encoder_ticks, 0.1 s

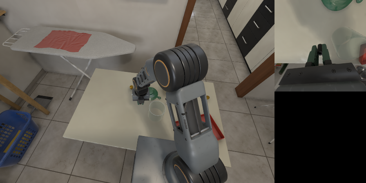R joints -32 36 115 0 29 22, 403 216 127, 0 0 -100, 19 -98 0, 14. Torso joints 576. Base. Camera 10 177 812, 56 8 -83, 15 -99 0
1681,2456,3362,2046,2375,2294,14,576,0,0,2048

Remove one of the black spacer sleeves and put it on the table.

1615,2520,3384,2053,2288,2354,0,576,0,0,2048
